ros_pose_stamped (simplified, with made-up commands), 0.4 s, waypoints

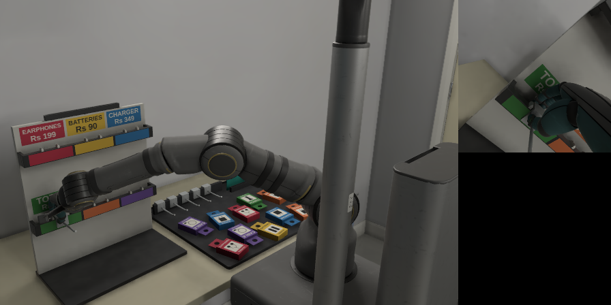R 562 403 164, 31 -3 -95, 95 -7 31, 17, tips 12 44 100, 19 72 106, 3 74 105. Base. Camera -415 714 682, 70 -63 -34, -67 -75 0
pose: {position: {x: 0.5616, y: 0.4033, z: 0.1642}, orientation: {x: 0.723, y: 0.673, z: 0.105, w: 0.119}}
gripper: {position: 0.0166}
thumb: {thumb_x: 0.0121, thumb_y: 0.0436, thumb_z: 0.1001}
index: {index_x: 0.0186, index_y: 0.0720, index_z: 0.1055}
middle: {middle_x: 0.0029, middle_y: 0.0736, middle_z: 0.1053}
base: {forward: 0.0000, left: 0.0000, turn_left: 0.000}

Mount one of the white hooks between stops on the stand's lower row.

pose: {position: {x: 0.5617, y: 0.4026, z: 0.1614}, orientation: {x: 0.722, y: 0.673, z: 0.105, w: 0.119}}
gripper: {position: 0.0018}
thumb: {thumb_x: 0.0130, thumb_y: 0.0536, thumb_z: 0.0944}
index: {index_x: 0.0186, index_y: 0.0667, index_z: 0.1055}
middle: {middle_x: 0.0033, middle_y: 0.0668, middle_z: 0.1044}
base: {forward: 0.0000, left: 0.0001, turn_left: 0.000}
